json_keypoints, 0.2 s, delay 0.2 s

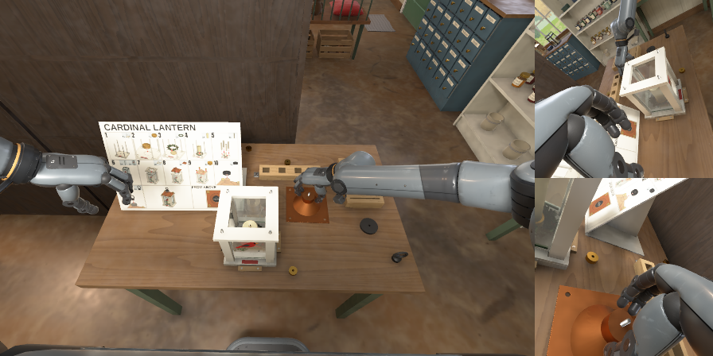R 579 -128 910, 0 0 -100, 53 85 0, 46, tips 17 15 124, 26 77 125, 6 78 124, -13 40 66. L 385 329 1168, -1 1 -100, -50 87 1, 45, tips 17 -16 123, 26 -77 125, 6 -77 125, -13 -40 66. Base. Head 1 53. Camera 125 1 1600, 60 1 -80, 2 -100 0
{"right": {"points": [579.2, -128.4, 1030.0, 561.5, -156.6, 910.0, 596.4, -100.4, 909.9], "thumb": [17.0, 14.9, 123.5], "index": [26.3, 77.3, 124.6], "middle": [5.6, 77.9, 124.4], "ring": [-13.1, 40.4, 66.3]}, "left": {"points": [385.8, 328.8, 1288.1, 369.1, 357.5, 1168.3, 401.3, 301.5, 1167.8], "thumb": [16.9, -16.2, 123.4], "index": [26.3, -77.2, 124.8], "middle": [5.6, -77.3, 124.8], "ring": [-13.1, -40.3, 66.4]}, "base": [0.0, 0.0, 0.000], "head": [0.016, 0.921]}

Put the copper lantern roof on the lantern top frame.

{"right": {"points": [578.8, -129.1, 1024.8, 564.7, -151.9, 904.8, 592.9, -106.4, 904.8], "thumb": [17.0, 21.1, 123.5], "index": [26.0, 69.5, 124.6], "middle": [5.6, 70.0, 124.4], "ring": [-13.2, 40.4, 66.4]}, "left": {"points": [385.9, 328.8, 1288.0, 369.2, 357.5, 1168.2, 401.4, 301.5, 1167.8], "thumb": [16.8, -16.3, 123.4], "index": [26.8, -77.0, 124.8], "middle": [5.6, -77.1, 124.8], "ring": [-13.3, -40.2, 66.2]}}
